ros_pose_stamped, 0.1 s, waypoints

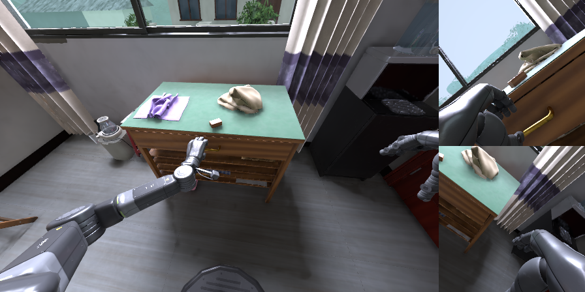R 418 -365 348, 0 0 -100, 100 -1 0, 96, tips 15 -12 123, 21 106 124, 4 106 125, -13 107 122, -28 104 102. L 634 167 117, 68 0 -73, -73 1 -68, 34, tips 15 -22 124, 21 -71 125, 4 -71 125, -12 -72 122, -27 -74 109. Base. Head 9 36. Camera 171 12 636, 68 12 -72, 15 -99 -3
right_pose: {position: {x: 0.4184, y: -0.3654, z: 0.3481}, orientation: {x: -0.710, y: -0.705, z: 0.000, w: 0.000}}
right_gripper: {position: 0.0960}
right_thumb: {thumb_x: 0.0150, thumb_y: -0.0121, thumb_z: 0.1230}
right_index: {index_x: 0.0211, index_y: 0.1057, index_z: 0.1242}
right_middle: {middle_x: 0.0039, middle_y: 0.1064, middle_z: 0.1253}
right_ring: {ring_x: -0.0125, ring_y: 0.1067, ring_z: 0.1216}
right_little: {little_x: -0.0282, little_y: 0.1044, little_z: 0.1022}
left_pose: {position: {x: 0.6343, y: 0.1673, z: 0.1174}, orientation: {x: -0.655, y: 0.661, z: -0.259, w: 0.259}}
left_gripper: {position: 0.0341}
left_thumb: {thumb_x: 0.0152, thumb_y: -0.0222, thumb_z: 0.1239}
left_index: {index_x: 0.0210, index_y: -0.0714, index_z: 0.1252}
left_middle: {middle_x: 0.0041, middle_y: -0.0711, middle_z: 0.1251}
left_ring: {ring_x: -0.0124, ring_y: -0.0721, ring_z: 0.1216}
left_little: {little_x: -0.0273, little_y: -0.0742, little_z: 0.1094}
base: {forward: 0.0000, left: 0.0000, turn_left: 0.000}
head: {pan: 0.150, tilt: 0.621}

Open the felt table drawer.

right_pose: {position: {x: 0.4184, y: -0.3654, z: 0.3481}, orientation: {x: -0.709, y: -0.706, z: -0.001, w: -0.001}}
right_thumb: {thumb_x: 0.0149, thumb_y: -0.0120, thumb_z: 0.1231}
right_index: {index_x: 0.0211, index_y: 0.1056, index_z: 0.1243}
right_ring: {ring_x: -0.0126, ring_y: 0.1067, ring_z: 0.1216}
right_little: {little_x: -0.0282, little_y: 0.1043, little_z: 0.1022}
left_pose: {position: {x: 0.6465, y: 0.1601, z: 0.1027}, orientation: {x: -0.655, y: 0.661, z: -0.260, w: 0.259}}
left_gripper: {position: 0.0344}
left_thumb: {thumb_x: 0.0153, thumb_y: -0.0218, thumb_z: 0.1240}
left_index: {index_x: 0.0210, index_y: -0.0715, index_z: 0.1252}
left_middle: {middle_x: 0.0041, middle_y: -0.0713, middle_z: 0.1252}
left_ring: {ring_x: -0.0125, ring_y: -0.0721, ring_z: 0.1217}
left_little: {little_x: -0.0273, little_y: -0.0741, little_z: 0.1094}
base: {forward: 0.0002, left: 0.0000, turn_left: 0.000}
head: {pan: 0.157, tilt: 0.619}
